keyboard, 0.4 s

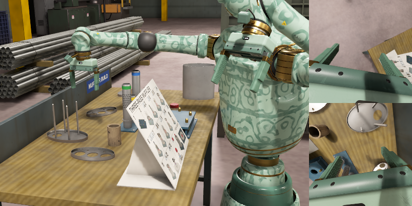R -306 391 1638, 0 100 0, -93 0 38, 106. L 190 214 916, -41 85 -33, -62 0 78, 110. Base. Camera 602, 0 28 96, 100 1 0

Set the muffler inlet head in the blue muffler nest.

R> f1 B 36 2 -0.1
